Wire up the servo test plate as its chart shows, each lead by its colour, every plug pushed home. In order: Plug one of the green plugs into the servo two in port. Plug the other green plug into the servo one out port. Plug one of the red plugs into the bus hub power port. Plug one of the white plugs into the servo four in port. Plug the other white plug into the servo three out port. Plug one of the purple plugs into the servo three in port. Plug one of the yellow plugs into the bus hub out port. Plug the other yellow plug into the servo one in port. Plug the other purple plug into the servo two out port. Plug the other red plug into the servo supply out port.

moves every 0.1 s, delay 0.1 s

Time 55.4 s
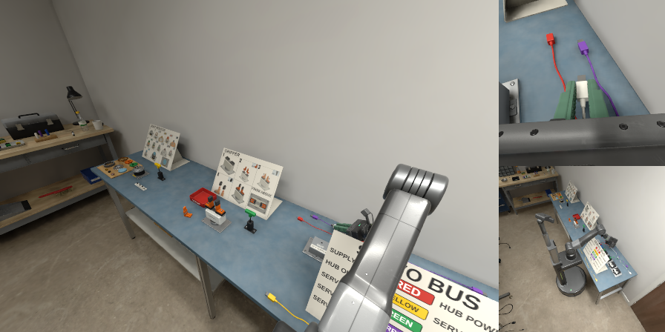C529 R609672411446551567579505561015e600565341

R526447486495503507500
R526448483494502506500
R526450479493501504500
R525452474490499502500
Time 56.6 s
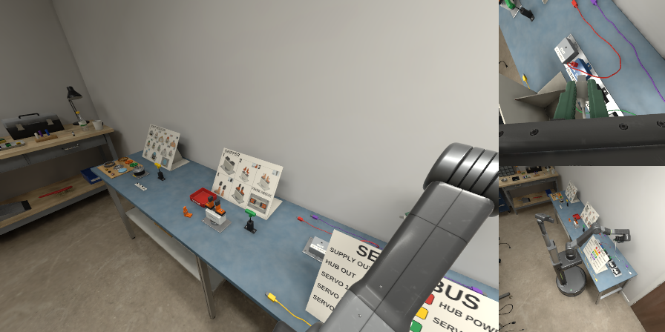C529 R644617368442578525581549533015e596541317

R528511446468517501500
R526525450470519500500
R523536454472520499500
R520545461473519496500
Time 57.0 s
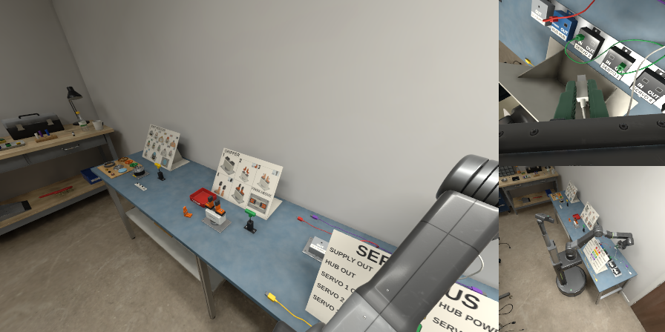C529 R656623345445583502582555485015e603545315

R518552468474517492500
R515557475476514488500
R513559481477511486500
R509556487478506486500
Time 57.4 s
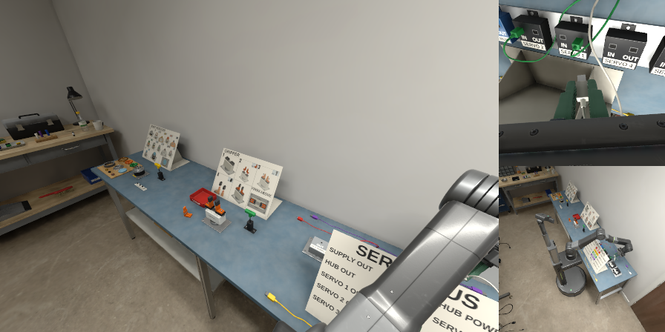C529 R664646332454587482579532447015e610554316

R506551491480501486500
R502537495485499490500
R500522498491498494500
R499510499495498497500
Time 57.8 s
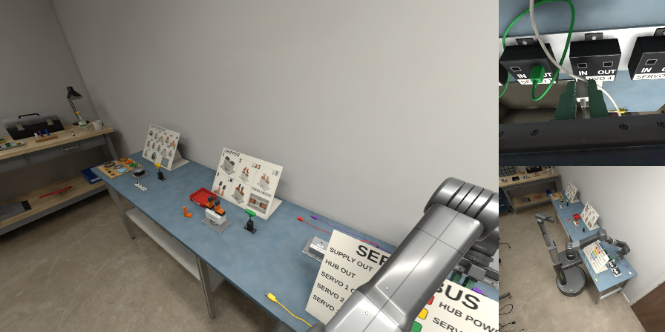C529 R667665328467586461580503440015e613564324

R498503500
hold
hold
hold
hold
